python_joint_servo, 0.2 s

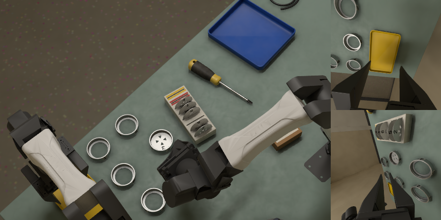R joints 74 21 98 40 142 -27, 305 26 119, 82 0 -57, -57 -2 -82, 19. L joints 1 24 77 79 90 1, 397 293 114, 0 -1 -100, 0 100 -1, 75. Camera -159 345 1343, 40 -26 -88, -65 -75 -8
right.servo_j([1.294, 0.365, 1.712, 0.693, 2.478, -0.478])
right.gripper.move(0.019)
left.servo_j([0.015, 0.423, 1.338, 1.379, 1.565, 0.011])
left.gripper.move(0.075)

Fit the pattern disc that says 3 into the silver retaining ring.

right.servo_j([1.294, 0.365, 1.712, 0.702, 2.478, -0.476])
